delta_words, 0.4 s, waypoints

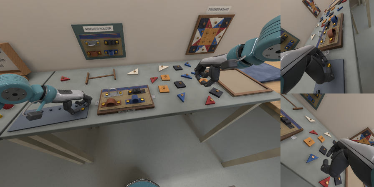R 253 250 309, 0 100 0, -15 0 99, 4, tips 18 33 107, 18 61 108, 6 44 74. L -274 373 261, 0 100 0, -66 0 -75, 11, tips 17 -28 107, 17 -66 108, 6 -43 74. Base. Head -9 46. Camera 382, 0 72 70, 100 0 0

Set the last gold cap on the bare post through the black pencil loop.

R right 0 close 1t500500500i500500500m500499500 L down 5 tipaway 0 close 5t500496500i501504500m500500500
